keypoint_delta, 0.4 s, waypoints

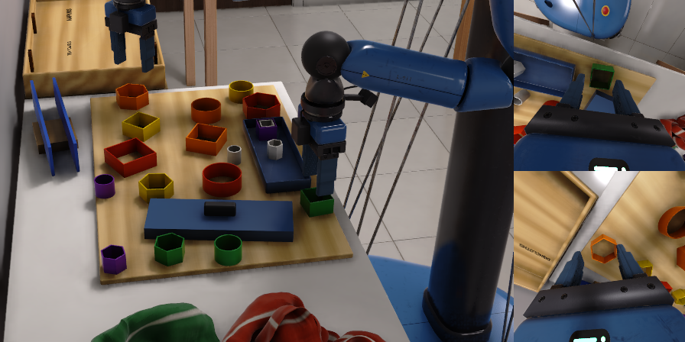R -241 728 1576, 0 100 0, 85 0 -52, 61. L 115 754 1181, 0 100 0, 31 0 -95, 53. Base. Camera 1550, 1 53 85, 100 -2 0

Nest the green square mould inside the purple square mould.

R500500500 L501502497499500498500501498 B500501500
